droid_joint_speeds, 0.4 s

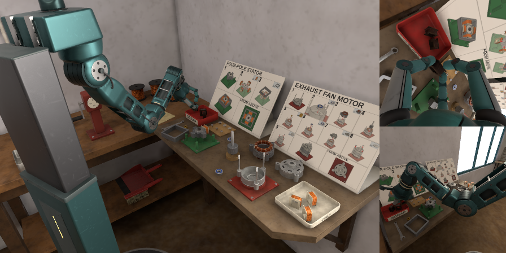R joints -3 29 94 22 -91 81, 656 25 134, 61 -28 -75, -1 -94 34, 26, tips 0 -26 152, 9 5 145, -24 14 152. Torso joints 680. Base. Camera -423 -743 732, 70 53 -49, 56 -82 -9

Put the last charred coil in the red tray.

[-0.11, 0.41, -0.92, -0.05, 0.52, -0.09, 0.93, 0.000, -0.003, 0.002, 0.006, 0.004, 0.003, -0.006, 0.003, 0.005, 0.000, 0.000, 0.000, 0.000]
